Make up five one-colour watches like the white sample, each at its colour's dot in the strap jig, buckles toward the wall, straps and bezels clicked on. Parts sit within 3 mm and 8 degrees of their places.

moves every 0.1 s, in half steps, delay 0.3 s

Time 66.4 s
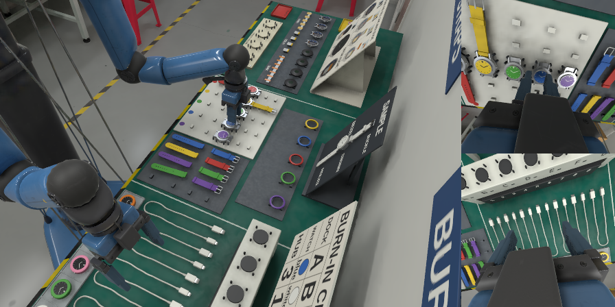C551 R460668317533592481450500413094e384661361 L503704452501600500458501409027e425664466

L428502430
L428504430
L431506433499498502500
L447510448
L465514466499500502500
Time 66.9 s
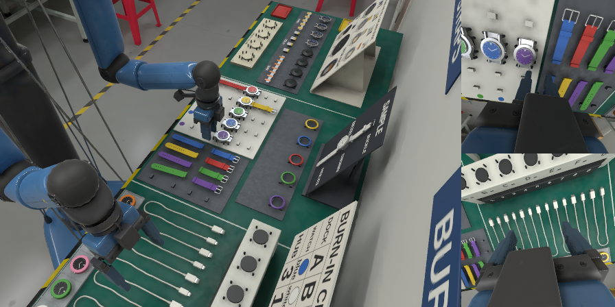C551 R460668317533592481450500413094e384661361 L484704432501600500458501409027e414664468

L484510482
hold
hold
hold
L500510500
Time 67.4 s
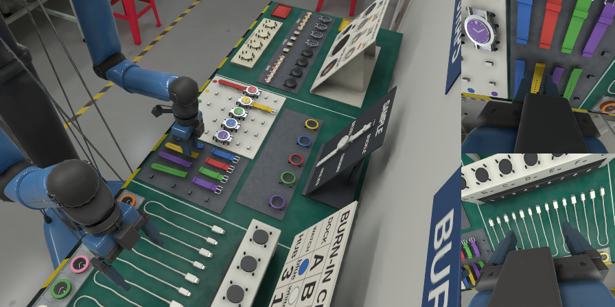C551 R460668317533592481450500413094e384661361 L473706422500600500458500409027e412664470

L500520500
L500522500
L500520500
hold
hold
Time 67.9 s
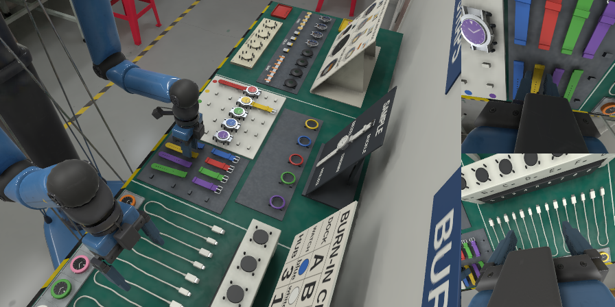C551 R460668317533592481450500413094e384661361 L473709422500600500458500409027e411664471

L500500500500502500473
hold
L500500500500500500500
hold
hold
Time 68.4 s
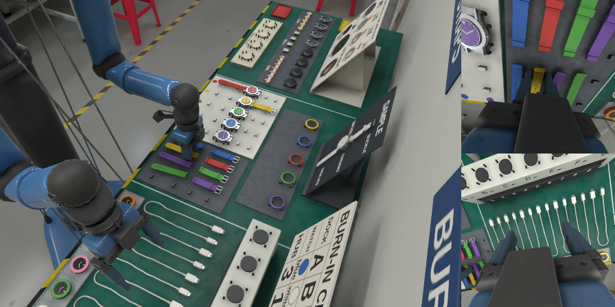C551 R460668317533592481450500413094e384661361 L473711422500600500458500409027e411664471

hold
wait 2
L500482500
L503464505
L516464528
L528474557
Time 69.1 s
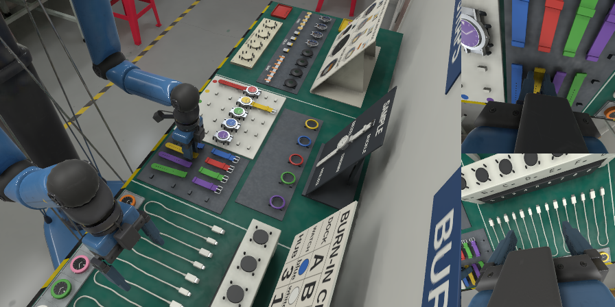C551 R460668317533592481450500413094e384661361 L473710422500600500458500409019e411664471

L541486580
L549494592
L551500596
L551500596
L552500597
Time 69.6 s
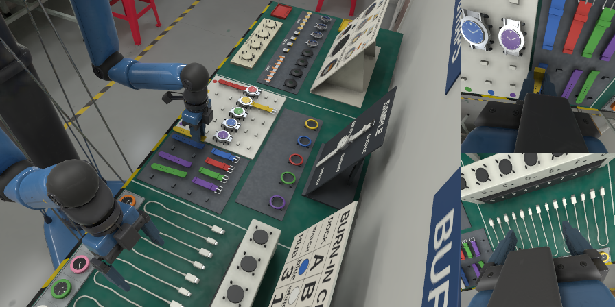C551 R460668317534592481451500413094e384661361 L482704438500600499458499409019e411664470

L552500597
L552500597
L551500599
L551504599
L549510592
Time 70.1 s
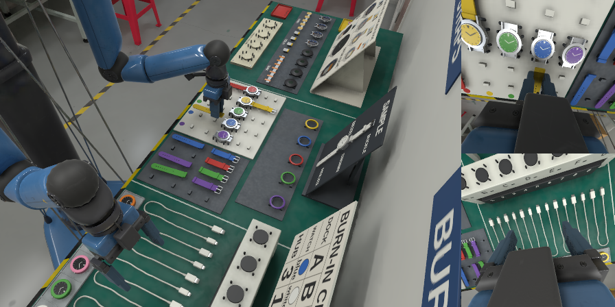C551 R460668317534592481451500413094e384661361 L496704465500600499458499409019e418664468

L540518571
L526522547
L512516523
hold
L500500500
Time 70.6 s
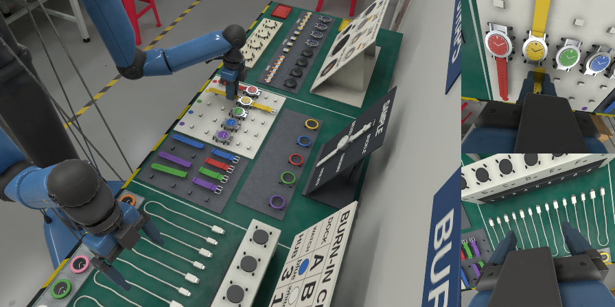C551 R460668317533592481451500413094e384661361 L507708486500600500458499409019e430663471

hold
hold
L500502500
L502504501
L500506500
L500508500
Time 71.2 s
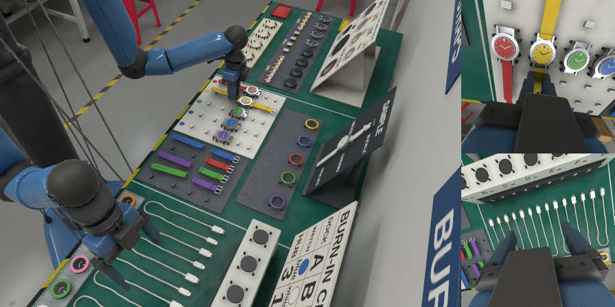C551 R460668317533592481450500413094e384661361 L507708487500600500458500409019e430663471

L500514500
L500518500
L498520499
L498526499
hold
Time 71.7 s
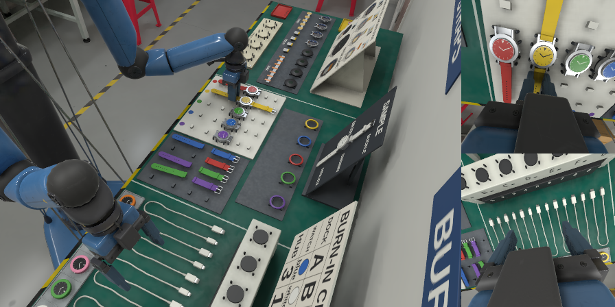C551 R460668317534592481450500413094e384661361 L507711487500600500458500409019e430663471

L498518499499498502500
L498506499
L498494499
L500492500
L500492500
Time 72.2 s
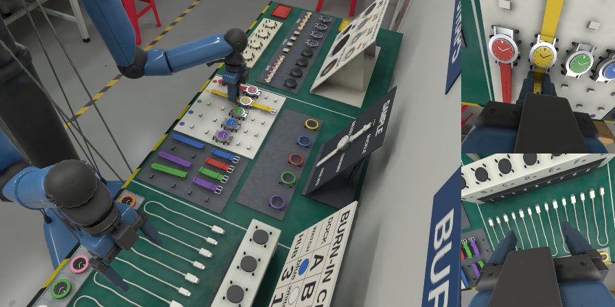C551 R460668317534592481450500413094e384661361 L507711487501600500458501409019e429663471

hold
hold
hold
hold
L500504500500500500510
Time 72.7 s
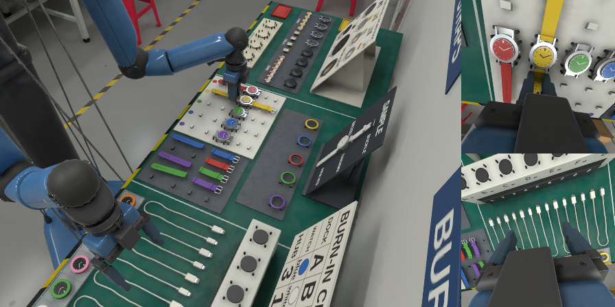C551 R460668317534592481450500413094e384661361 L507710487500600500459500409019e430663471

L500506500500500500508
hold
hold
L500500500
hold
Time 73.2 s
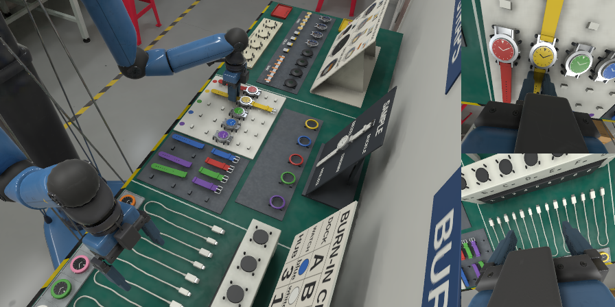C551 R460668317533592481450500413094e384661361 L507711487500600500459500409019e430663471

hold
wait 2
L498486499
L497470495
L493466468
L487472437
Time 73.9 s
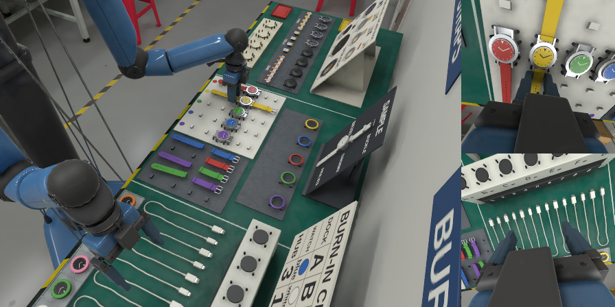C551 R460668317533592481450500413094e384661361 L507710487500600500459500409027e430663471

L479484413
L476494397
L475500392
L475500392
L474502393497502500500
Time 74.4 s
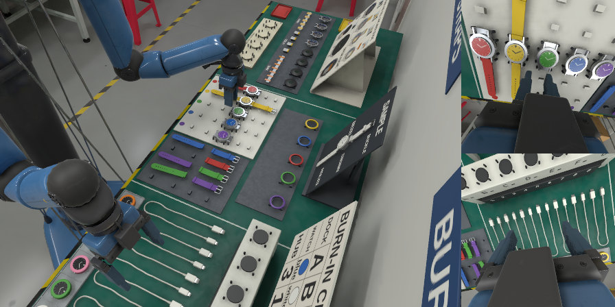C551 R460668317533592481450500413094e384661361 L503704469500600501459501409027e425664468

L477500393
L477500393
L475500392
L475502392
L477506396
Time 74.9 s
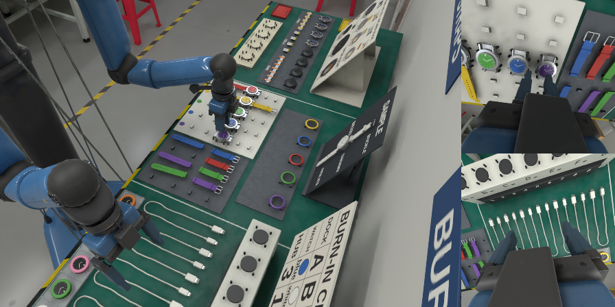C551 R460668317533592481450500413094e384661361 L497704439500600500458500409027e423664465

L482510418
L489514447
L496508473
L499502492
L500500500500500500500
